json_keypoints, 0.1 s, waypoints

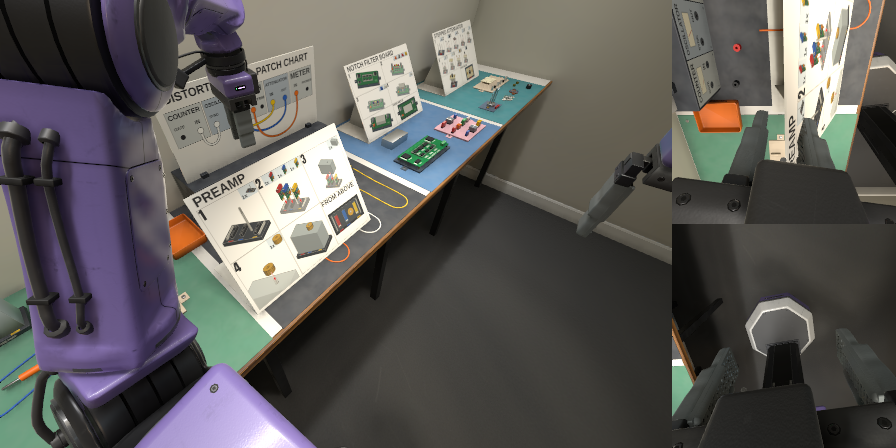R 478 -106 384, 0 0 -100, 0 -100 0, 94. L 435 507 333, -1 0 -100, -31 -95 0, 31. Base. Head 36 46. Camera 117 46 623, 56 41 -72, 59 -81 0
{"right": {"points": [478.1, -106.3, 504.3, 478.0, -49.2, 384.4, 477.9, -163.2, 384.3]}, "left": {"points": [436.1, 506.7, 452.8, 427.5, 482.9, 332.8, 443.4, 531.0, 332.8]}, "base": [0.0, 0.0, 0.000], "head": [0.626, 0.799]}

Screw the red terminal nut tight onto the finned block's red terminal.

{"right": {"points": [477.2, -105.4, 504.6, 477.4, -48.5, 384.6, 477.2, -162.5, 384.6]}, "left": {"points": [435.9, 507.5, 452.6, 427.0, 483.3, 332.7, 443.3, 531.2, 332.5]}, "base": [49.5, 1.7, 0.076], "head": [0.622, 0.798]}
